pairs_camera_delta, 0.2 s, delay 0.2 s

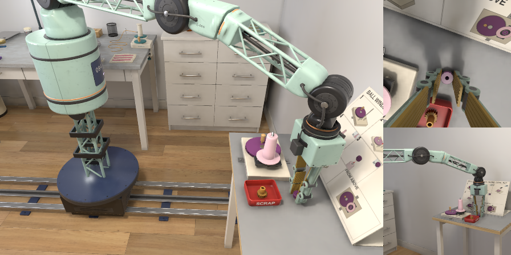R 334 201 844, 0 82 58, 15 57 -81, 28. Camera 1457, 0 -82 -58

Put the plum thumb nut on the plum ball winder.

position x=+0 y=-41 z=-29 rotation rx=-0.1 ry=-5.8 rz=-4.2 grip=-28
